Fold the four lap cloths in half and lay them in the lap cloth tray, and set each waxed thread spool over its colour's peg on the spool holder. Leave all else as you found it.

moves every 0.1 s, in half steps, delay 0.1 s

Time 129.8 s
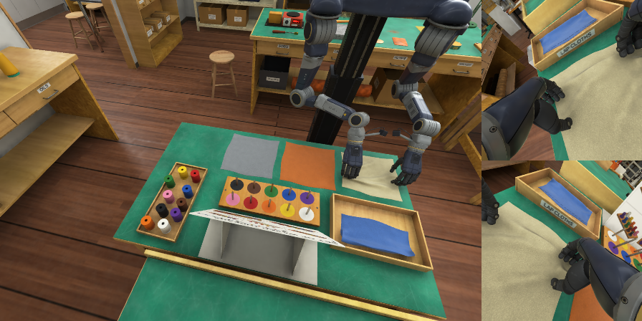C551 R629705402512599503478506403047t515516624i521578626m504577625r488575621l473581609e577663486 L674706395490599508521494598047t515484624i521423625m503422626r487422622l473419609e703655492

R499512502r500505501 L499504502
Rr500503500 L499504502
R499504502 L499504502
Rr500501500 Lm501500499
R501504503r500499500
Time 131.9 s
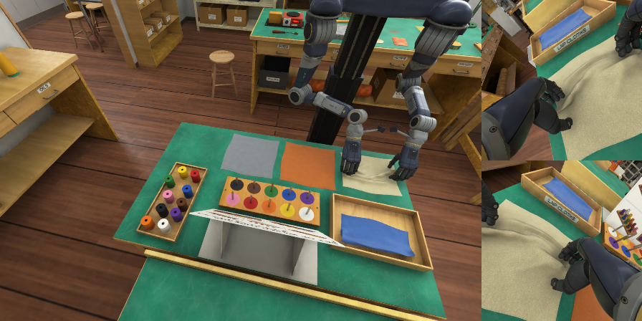C551 R630707409513599502478505402047t515516624i521578626m504578626r487578622l473581609e576663492 L676707403490599507521495598046t515484624i521423625m504423625r487422622l473419609e708650499

R503506515 L503502511
R502506513m500495499 L501502510
Rm500497499 Lm499503500
hold
Rm500499500
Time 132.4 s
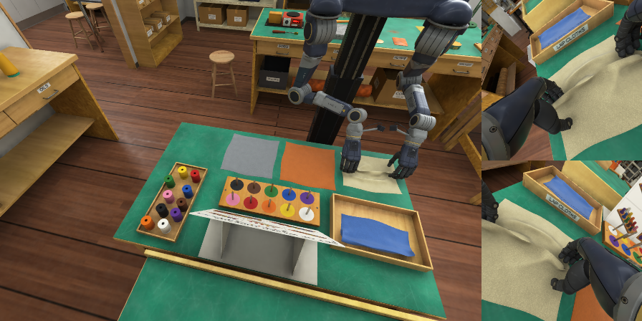C551 R631707411513599502478505402045t515516624i521578626m504574625r487579622l473581609e575663493 L676707404490599507521495598046t515484624i521423625m504423625r487422622l473419609e709649500

Lm500502500
Rt500502500i500498500r500498500l500498500 Lt500499500i500501500m500503500r500502500l500502500
Rt500504500r500492500l500492500 L501502503t500496500m500502500r500506500l500507500
R501502505500500500500t500501500m500500501r500495500l500497500 L501500503500500500500t500499500i500500501m500501500r500503500l500502500
Rt500503500i500497500r500492500l500494500 L502500501t500497500i500501500r500505500l500505500
R500502504498500499500t501511498i500493499m500497500l500496500 L500500500t501487498i500507499m500505499
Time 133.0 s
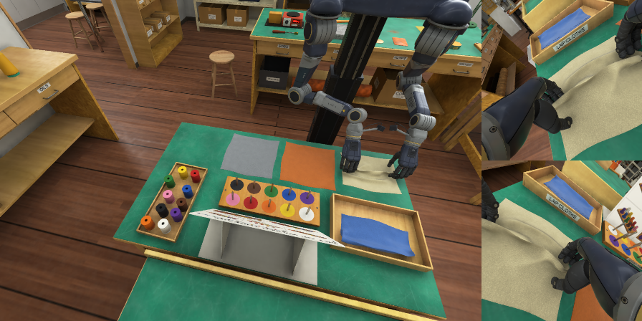C551 R631707411512599502478505402042t515518624i521576626m504574625r487575622l472575609e575663493 L676707404490599507522495598044t515482624i521423626m504424625r487426622l472424609e709649501

Rt500504500i500496500m500498500r500498500l500499500 L498502499497500501500t500496500i500505500m500505500r500501500l500502500
Rt500508499i500495499m500497500r500495500l500497500 Lt501492499i500505500m500503500r500502500l500503500
R499502502497500501500t499497501i500500501m500499500r500498500l500499500 L500500500t500503501i500499500l500501500
Rt500502500i500498500r500495500l500496500 L500500500498500499500t500499500i500502500r500504500l500504500
R501502503t501511497i500493498m500497499l500496500 L498500499497500501500t500490498i500506499m500504499r500504500
